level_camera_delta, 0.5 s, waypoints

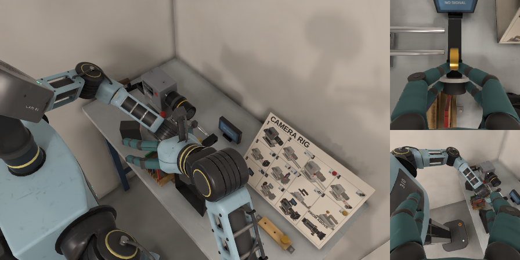R -77 526 385, -52 54 66, 84 22 49, 112, tips 19 -66 131, 19 66 131, -19 66 131, -19 -66 131. L -9 996 702, 37 87 32, 65 0 -76, 5, tips 19 9 130, 19 -12 130, -19 -27 130, -19 25 130. Base. Camera 1113, 0 78 62, 100 0 0

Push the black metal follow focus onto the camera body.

R500500500500500500500 L494500512498507503495t500475485i500539470m500542478r500458477 B500500500
